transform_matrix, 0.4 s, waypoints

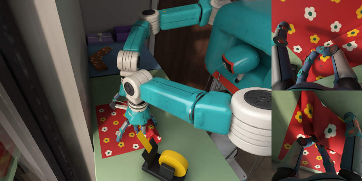R 508 -87 26, 0 1 -100, 27 96 1, 0, tips 0 -8 124, 75 0 122, 0 5 124, -75 0 122. L 511 43 24, -1 -1 -100, 23 -97 1, 0, tips 0 7 121, 75 0 122, 0 -6 120, -75 0 122. Camera 628 428 528, -21 -76 -62, -96 27 1
right matrix: -0.964 0.266 0.002 0.508 0.266 0.964 0.010 -0.087 0.001 0.010 -1.000 0.026; gripper: 0.000; thumb: 0.000 -0.008 0.124; index: 0.075 0.000 0.122; middle: 0.000 0.005 0.124; ring: -0.075 0.000 0.122
left matrix: 0.974 0.227 -0.008 0.511 0.226 -0.974 -0.011 0.043 -0.011 0.009 -1.000 0.024; gripper: 0.000; thumb: 0.000 0.007 0.121; index: 0.075 0.000 0.122; middle: 0.000 -0.006 0.120; ring: -0.075 0.000 0.122

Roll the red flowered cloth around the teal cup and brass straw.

right matrix: -0.964 0.266 0.003 0.508 0.266 0.964 0.010 -0.087 0.000 0.010 -1.000 0.028; thumb: 0.000 0.004 0.118; index: 0.076 0.000 0.122; middle: 0.000 -0.010 0.115
left matrix: 0.974 0.227 -0.008 0.511 0.227 -0.974 -0.012 0.043 -0.010 0.010 -1.000 0.024; thumb: 0.000 0.004 0.119; middle: 0.000 0.000 0.117
